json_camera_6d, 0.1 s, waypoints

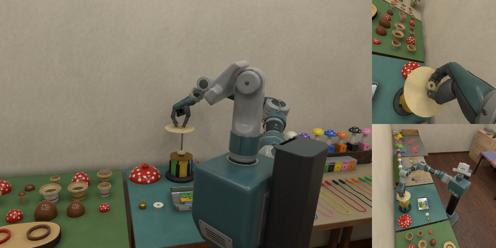R -28 0 1325, -7 96 28, -96 -13 23, 16, tips 15 28 124, 25 61 126, 6 58 125, -10 43 56, -22 42 51. Base. Camera 653, 5 -96 -29
{"arm": {"position": [-0.028, 0.000, 1.325], "rotation": [-0.258, 0.250, -0.933, -0.964, -0.135, 0.230], "gripper": 0.016, "thumb": [0.015, 0.028, 0.124], "index": [0.025, 0.061, 0.126], "middle": [0.006, 0.058, 0.125], "ring": [-0.010, 0.043, 0.056], "little": [-0.022, 0.042, 0.051]}, "base": [0.000, 0.000, 0.000]}

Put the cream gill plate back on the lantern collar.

{"arm": {"position": [-0.017, 0.004, 1.336], "rotation": [-0.260, 0.269, -0.927, -0.964, -0.122, 0.235], "gripper": 0.002, "thumb": [0.019, 0.049, 0.117], "index": [0.022, 0.049, 0.122], "middle": [0.006, 0.050, 0.122], "ring": [-0.010, 0.043, 0.056], "little": [-0.021, 0.041, 0.052]}, "base": [0.000, 0.000, 0.000]}
